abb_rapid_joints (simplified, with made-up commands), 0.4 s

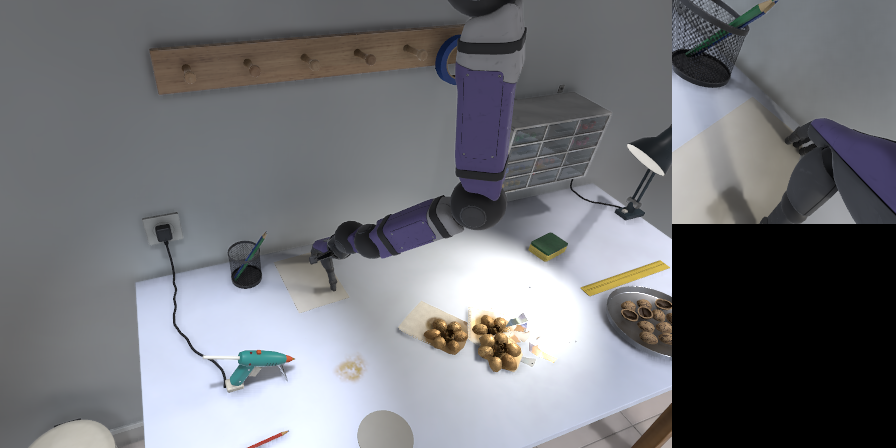R joints 9 -17 75 26 -26 23, 254 -138 11, 0 0 -100, 64 -77 0, 93, tips 15 -17 120, 21 103 119, 3 111 121, -12 104 120, -29 101 99. Torso joints 492. Base. Camera 10 738 904, 19 -76 -63, -96 -27 4
MoveAbsJ [8.7,-17.2,74.9,26.0,-25.9,23.1], v10, fine, tool0;
g_MoveTo 93.1;
Set_thumb [14.6,-16.6,120.1];
Set_index [21.1,103.0,118.9];
Set_middle [3.4,111.4,120.6];
Set_ring [-12.5,104.3,119.6];
Set_little [-28.6,101.1,98.7];
Set_torso [491.7];
Set_base [0.0,0.0,0.0];

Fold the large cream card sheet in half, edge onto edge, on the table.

MoveAbsJ [9.6,-17.1,74.3,24.9,-26.2,23.0], v20, fine, tool0;
g_MoveTo 43.2;
Set_thumb [16.6,31.5,121.9];
Set_index [20.1,83.4,123.1];
Set_middle [4.1,94.5,123.9];
Set_ring [-12.4,100.6,119.5];
Set_little [-28.6,99.1,99.7];
Set_base [-0.1,-0.1,0.0];
